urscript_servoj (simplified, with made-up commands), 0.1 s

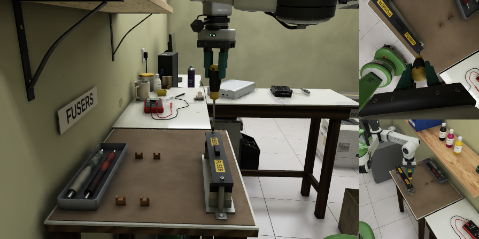R joints -64 83 87 126 -86 -97 55, 657 17 261, -1 0 -100, 90 -44 -1, 31. Torso joints 423. Base. Camera 698 876 398, 7 -95 -31, -100 -7 0
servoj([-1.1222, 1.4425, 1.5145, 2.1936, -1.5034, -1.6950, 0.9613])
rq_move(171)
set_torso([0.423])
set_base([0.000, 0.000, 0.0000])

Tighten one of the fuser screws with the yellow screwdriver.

servoj([-1.1182, 1.4433, 1.5200, 2.1921, -1.4977, -1.6918, 1.4641])
rq_move(197)
set_base([0.000, 0.000, -0.0001])
